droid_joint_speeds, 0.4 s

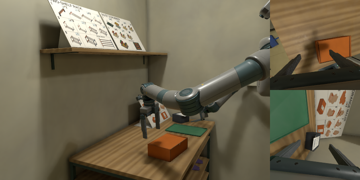R joints 39 64 -87 98 -24 -64 34, 623 -560 928, 81 -43 -39, 33 -21 92, 128. L joints 58 33 -60 81 69 -92 29, 672 222 995, -2 -14 -99, -18 -97 14, 128. Torso joints 904. Base. Camera 188 1375 1412, 45 -88 -13, -89 -45 -2

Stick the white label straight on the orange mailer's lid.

[-0.03, 0.01, -0.01, -0.06, -0.08, 0.02, 0.04, 0.00, 0.00, 0.00, 0.00, 0.00, 0.00, 0.00, 0.00, 0.00, 0.000, 0.000, 0.000, 0.000]
